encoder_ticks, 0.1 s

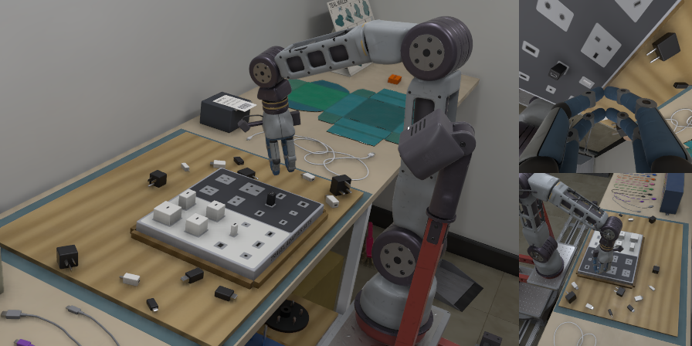R joints 6 1 116 -10 73 49, 670 -78 108, -18 -15 -97, 62 -78 0, 0, tips 18 -9 146, 18 6 145, -18 7 146, -18 -7 146. Torso joints 243. Base. Camera 109 1214 789, 39 -81 -45, -87 -48 11
2116,2055,3372,1935,2876,2609,0,18,-9,146,18,6,145,-18,7,146,-18,-7,146,243,0,0,2048

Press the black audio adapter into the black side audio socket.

2110,2095,3345,1817,2871,2435,9,18,-11,146,18,11,146,-18,11,146,-18,-12,146,243,0,0,2048
